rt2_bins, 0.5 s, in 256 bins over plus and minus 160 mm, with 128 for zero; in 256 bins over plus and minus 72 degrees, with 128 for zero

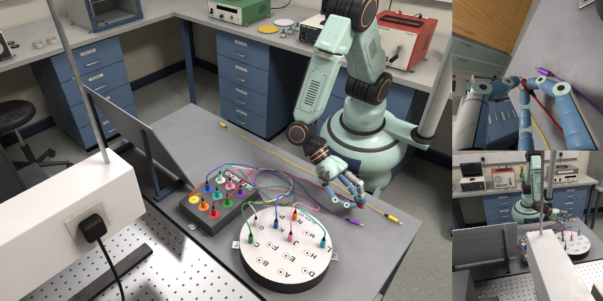R 355 191 48, 6 83 -55, -1 -55 -83, 14, tips 0 -23 146, 11 0 143, -11 0 143. Base. Camera 1043 399 766, -53 -57 -63, -70 71 -4

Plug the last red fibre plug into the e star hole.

0 180 117 171 83 113 154 255 128 128 128 128 128 128 128 128 128 128 128 128
